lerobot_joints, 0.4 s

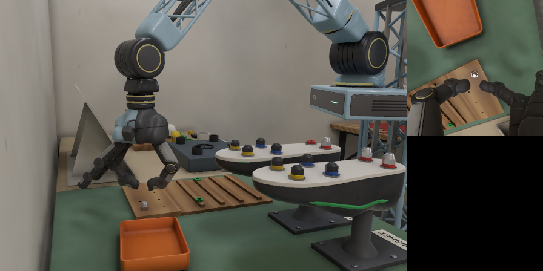R joints -32 52 5 87 -5 42 46, 676 433 64, -1 0 -100, 99 -13 -1, 18, tips 0 -22 158, 30 124 157, 0 19 160, -30 124 157. Torso joints 540. Camera 526 1162 316, 2 -98 -18, -100 -3 1
{"j1.pos": -32.0, "j2.pos": 51.6, "j3.pos": 4.7, "j4.pos": 87.0, "j5.pos": -5.2, "j6.pos": 42.3, "j7.pos": 46.1, "grip.pos": 12, "thumb_x.pos": 0.0, "thumb_y.pos": -21.9, "thumb_z.pos": 158.1, "index_x.pos": 30.3, "index_y.pos": 124.4, "index_z.pos": 156.9, "middle_x.pos": 0.0, "middle_y.pos": 19.1, "middle_z.pos": 160.1, "ring_x.pos": -30.3, "ring_y.pos": 124.3, "ring_z.pos": 157.3, "t1.pos": 540.3}

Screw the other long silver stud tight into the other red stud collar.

{"j1.pos": -32.1, "j2.pos": 52.5, "j3.pos": 4.4, "j4.pos": 87.1, "j5.pos": -5.3, "j6.pos": 40.7, "j7.pos": 46.4, "grip.pos": 12, "thumb_x.pos": 0.0, "thumb_y.pos": -22.0, "thumb_z.pos": 158.0, "index_x.pos": 30.3, "index_y.pos": 124.5, "index_z.pos": 156.8, "middle_x.pos": 0.0, "middle_y.pos": 19.1, "middle_z.pos": 160.0, "ring_x.pos": -30.3, "ring_y.pos": 124.5, "ring_z.pos": 157.2, "t1.pos": 540.4}
